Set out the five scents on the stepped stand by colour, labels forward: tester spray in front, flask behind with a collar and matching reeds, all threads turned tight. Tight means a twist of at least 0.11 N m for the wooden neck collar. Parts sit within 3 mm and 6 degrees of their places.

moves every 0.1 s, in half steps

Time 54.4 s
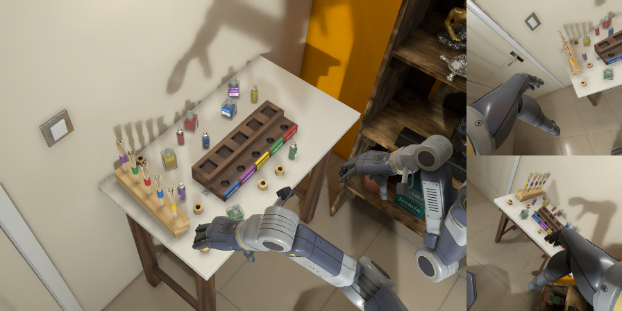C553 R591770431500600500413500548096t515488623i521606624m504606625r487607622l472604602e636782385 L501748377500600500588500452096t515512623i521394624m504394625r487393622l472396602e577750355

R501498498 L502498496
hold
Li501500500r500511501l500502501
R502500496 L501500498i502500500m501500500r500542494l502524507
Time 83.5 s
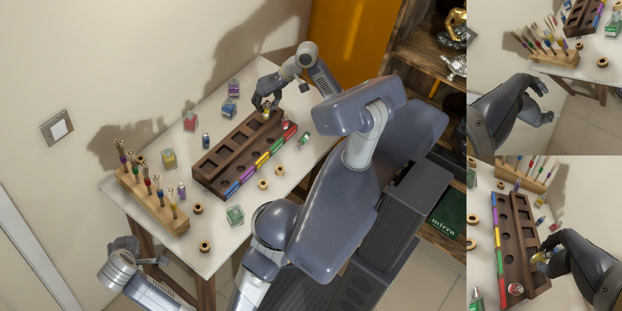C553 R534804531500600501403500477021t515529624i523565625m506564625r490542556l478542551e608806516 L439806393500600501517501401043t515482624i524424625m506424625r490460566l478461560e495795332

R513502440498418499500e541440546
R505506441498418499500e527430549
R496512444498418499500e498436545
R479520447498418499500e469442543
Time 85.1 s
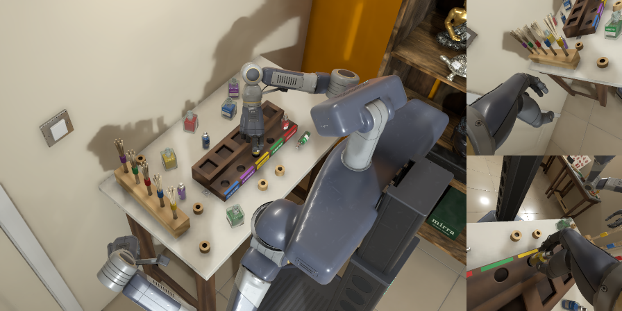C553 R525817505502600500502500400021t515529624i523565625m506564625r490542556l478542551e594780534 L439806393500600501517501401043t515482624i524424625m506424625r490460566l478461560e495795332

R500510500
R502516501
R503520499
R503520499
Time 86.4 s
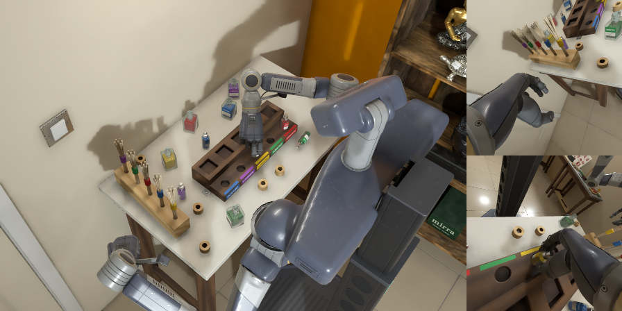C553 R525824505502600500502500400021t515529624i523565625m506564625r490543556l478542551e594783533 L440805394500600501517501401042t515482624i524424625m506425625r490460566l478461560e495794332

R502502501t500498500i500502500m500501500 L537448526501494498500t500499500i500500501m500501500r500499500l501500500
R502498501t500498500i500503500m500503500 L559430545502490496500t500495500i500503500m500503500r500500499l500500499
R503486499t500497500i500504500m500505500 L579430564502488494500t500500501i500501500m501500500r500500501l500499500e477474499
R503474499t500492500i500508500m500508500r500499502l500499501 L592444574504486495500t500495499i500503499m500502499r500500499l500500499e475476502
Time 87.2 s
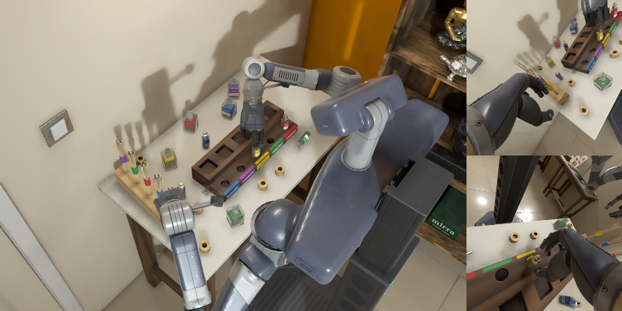C553 R526811507502600501497501400041t514519624i524575625m506575625r490541561l479540556e595777535 L473787421505600505535503406037t515479624i524427625m506427625r490460566l478461560e485787335

R526462546500548500500l500500502e560494502 L598500577505484493500e436468547
R534478562499564502500e581504493 L598498577505484493500e418452569
R537488570499572502500r500500502e589510486 L597498578507484494500e407438600
R537490572501574503500l500500502e585510480 L597500578507484494500
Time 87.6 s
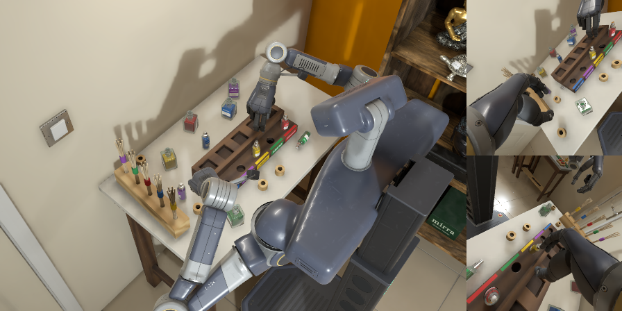C553 R532805520502600499453500412042t514518624i524575625m506575625r490541564l478540558e612777534 L494787438508599510546505411037t515479624i524427625m506427626r490460566l478461560e467776351

R535490571502574501500e577508477 L595504578507484494500
R537490572502574501500r500499501e570506473 L593508579507486494500e454410689
R537490572502574501500e565504471 L586520583506486496500e484416691
R537490570502574501500e557502472 L581530585506484496500e516450685
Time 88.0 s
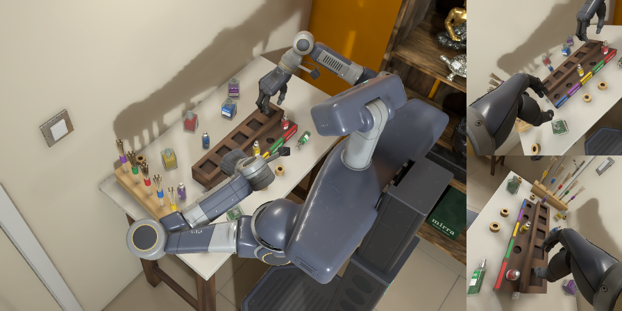C553 R540803536501600500412500452042t514518624i524575625m506575625r490541566l478540559e628778528 L514790457509599515556507417037t515479624i524427625m506427626r490460566l478461560e456757391

R533496564502568501500e548502475 L579538586507484494500e541486670
R528500556502560501500e538502477 L576542587506486496500e558508649
R520508539502542501500e525502482 L574544586506486496500e567518629
R511514520502526501500e512508488 L572544585508486497500e575524608
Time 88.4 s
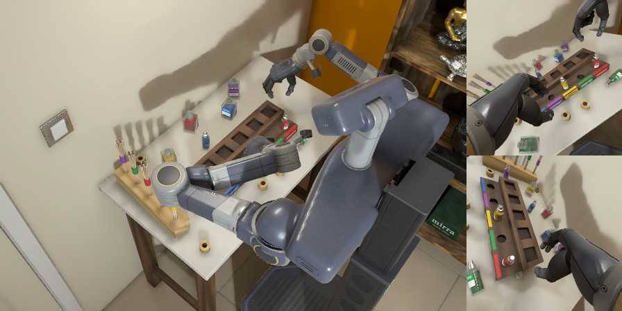C553 R546803549500600500400500492042t514518624i524575625m506575625r490540566l478540559e637779523 L528797474510598519564509423037t515479624i524427625m506427626r490460566l478461560e468756426

R504510506 L572544585508486497500e582530594
R502502501500502500500 L572544585506486496500e584530579
L572544585506486496500e584524568
L572544585505488498500e590524560
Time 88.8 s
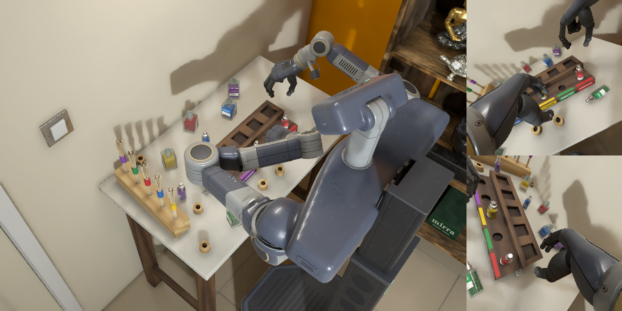C553 R547805551500600500400500500042t514518624i524575625m506575625r490540566l478540559e638780522 L544807495509596525572511431037t515479624i524427625m506427626r490460566l478461560e487762444

R500498496 L572544585505488498500e594528551
L570544584508486497500e597528542
L568546581508486497500e597528533
L561546572505488498500e593530522
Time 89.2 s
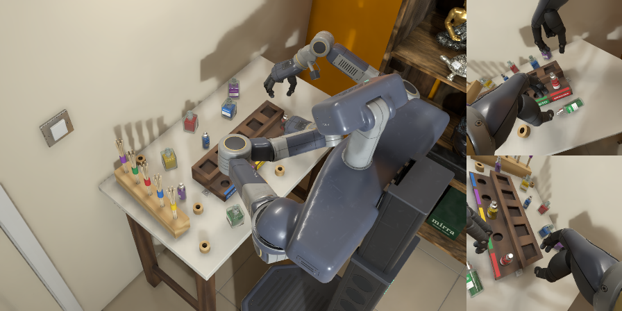C553 R547805551500600500400500500042t514518624i524575625m506575625r490540566l478540559e638780522 L562818517507595531579514441037t515479624i524427625m506427626r490460566l478461560e509767454

L543542551503492497500e570530510
L524536530
L511522511501498498500
L502508501
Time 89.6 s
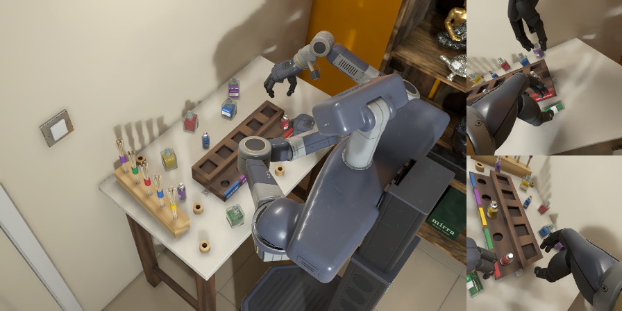C553 R547805551500600500400500500042t514518624i524575625m506575625r490540566l478540559e638780522 L569826525506594533582514444037t515479624i524427625m506427626r490460566l478461560e520772456

hold
hold
hold
hold
L500498496
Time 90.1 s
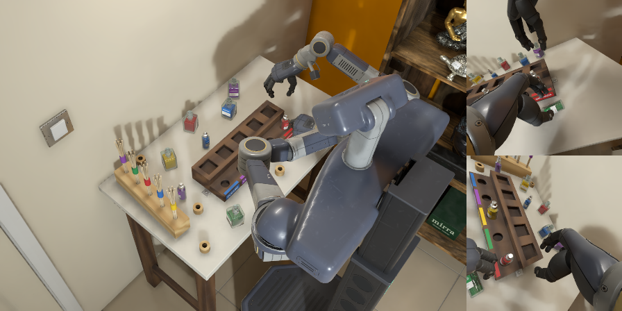C553 R547805551500600500400500500042t514518624i524575625m506575625r490540566l478540559e638780522 L569826525506594533582514445037t515479624i524427625m506427626r490460566l478461560e520772456

R500498496 L498500495
hold
hold
R499498497
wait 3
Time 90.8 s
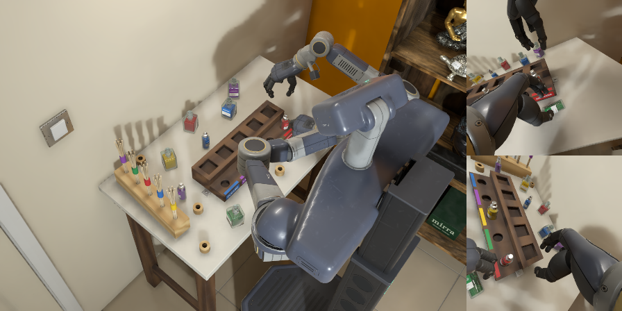C553 R547805551500600500400500500042t514518624i524575625m506575625r490540566l478540559e638780522 L568826525506594533582514445037t515479624i524427625m506427626r490460566l478461560e520772456

L499506497
L499518497
L501528498
L502536496
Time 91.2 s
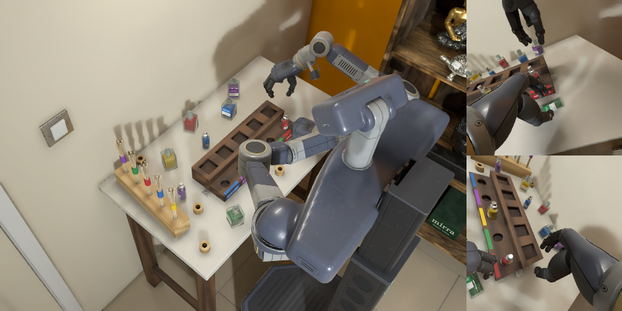C553 R546805551500600500400500500042t514518624i524575625m506575625r490540566l478540559e638780522 L569831525506594533582514445037t515479624i524427625m506427626r490460566l478461560e520774455

L500534496
L499524497
L501512498
hold
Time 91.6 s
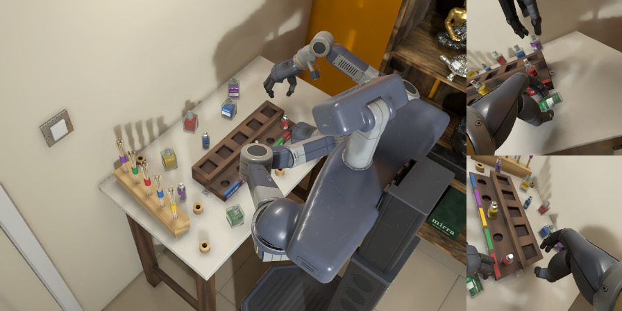C553 R547805550500600500400500500042t514518624i524575625m506575625r490540566l478540559e638780522 L569836525506594533582514445037t515479624i524427625m506428625r490460566l478461560e521777454

Lm500498500
L499500497
Lm500497500
Lt500495500i500504500m500504500
hold
Li500504500m500505500
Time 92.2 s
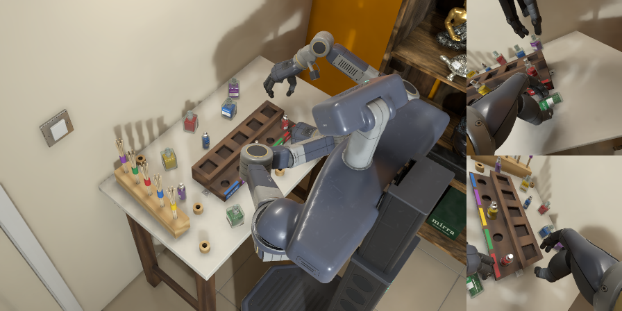C553 R546805551500600500400500500042t514518624i524575625m506575625r490540566l478540559e638780522 L568836525506594533582514445029t515475624i524430625m506431625r490460566l478461560e521777454

Lt500496500i500504500m500505500
Li500504500m500505500
Lt500497500i500504500m500505500
Lt500501500i500505500m500499500
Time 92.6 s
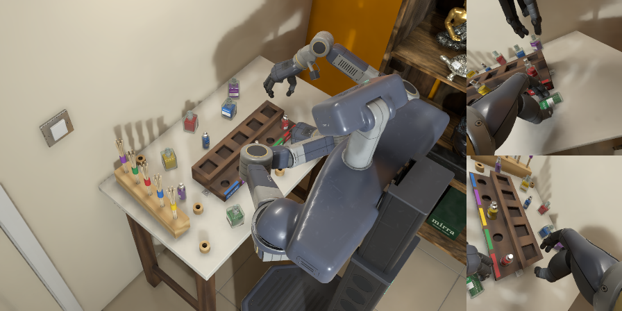C553 R547805551500600500400500500042t514518624i524575625m506575625r490540566l478540559e638780522 L568836525506594533582514445024t515474625i524434625m506435626r490460566l478461560e521777454

Li500505500
Lt500497499i500501500m500503499
Lt501491498i499501499m500506498r500500498l501500498
Lt501486497i499503499m500507498r500500497l501500497
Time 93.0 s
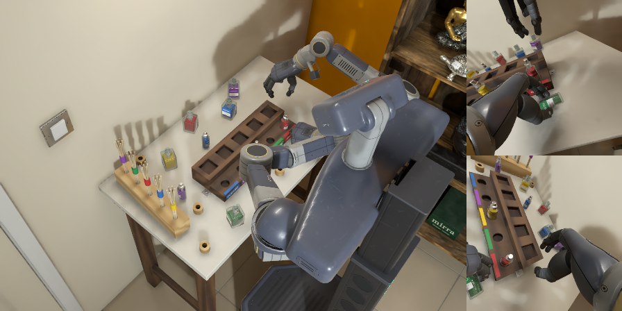C553 R547805551500600500400500500042t514518624i524575625m506575625r490540566l478540559e638780522 L568836525506594533582514445023t515473624i524435625m506436625r490460565l479461559e521777454

Li499504498
Lr500500497l501500497
Li500505499m499507498r500500497
Ll501500498
Lr500500497l500500498
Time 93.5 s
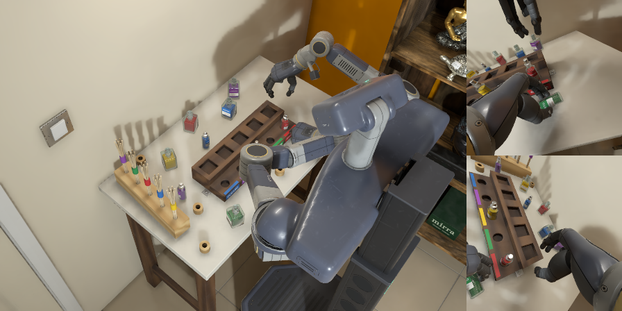C553 R547805551500600500400500500042t514518624i524575625m506575625r490540566l478540559e638780522 L568836525506594533582514445022t515472624i524435625m506435626r490460561l480461555e521777454

hold
L499492497t500489497r500500497l500500498e500488504
L499480497497502501500
L496470494491508505500r500499498l500499498
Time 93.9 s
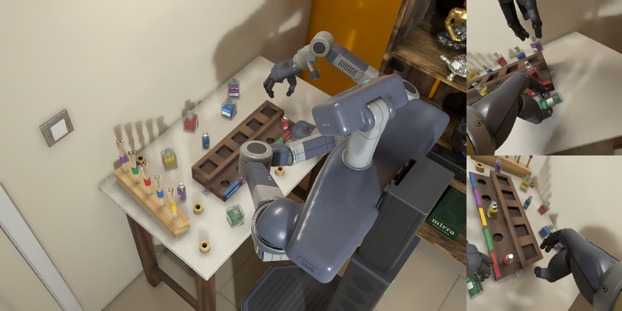C553 R547805551500600500400500500042t514518624i524575625m506575625r490540566l478540559e638780522 L568834525506595531581514443022t515472624i524435625m506436626r491460558l479461553e521775455

L488470486482518512500
L483468480471532522500
L477470473462542532500r499499499l500499499
L474470469461548540500e488456508
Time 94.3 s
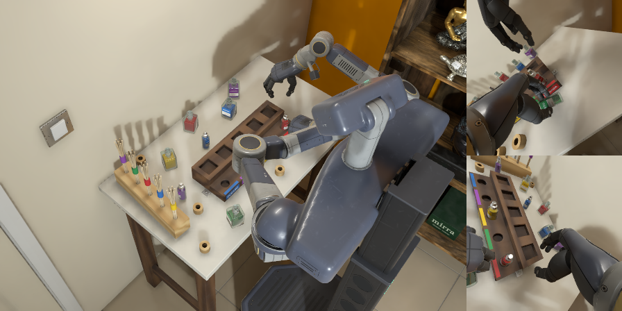C553 R546805551500600500400500500042t514518624i524575625m506575625r490540566l478540559e638780522 L563827519492599508561512421022t515472624i524435625m506436626r490459557l478459551e516769456

L477470466462550547500e497454507
L476472470467552551500r500498499l500499499e501456507
L475478476475554554500e502458505
L468482488482552558500
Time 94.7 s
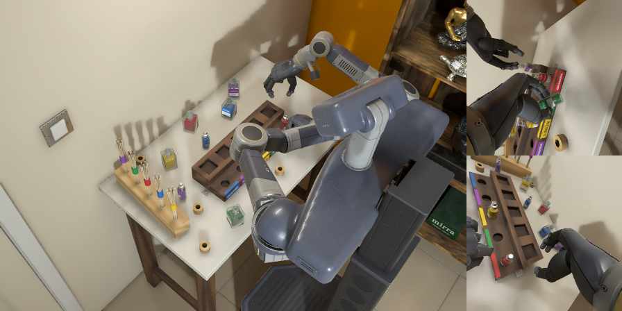C553 R547805551500600500400500500042t514518624i524575625m506575625r490540566l478540559e638780522 L556822514453588497520508402022t515472624i524435625m506436626r490457556l478458550e515759457

L467486501486552559500
L466488509492554560500
L463490510500554561500e492472499
L461494509508554558500e488468497
